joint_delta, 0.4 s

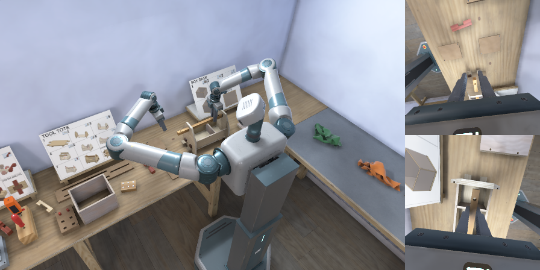R joints 110 33 -123 106 101 -65 -22, 589 -181 1040, 0 -1 -100, -100 3 0, 17. L joints 95 47 -85 103 103 -85 -34, 600 201 1148, -1 -26 -97, 100 -3 0, 34. Torso joints 811. Base. Camera -550 711 2342, 57 -40 -71, -55 -83 3

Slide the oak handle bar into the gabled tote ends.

R500509500500499499492483 B500500500
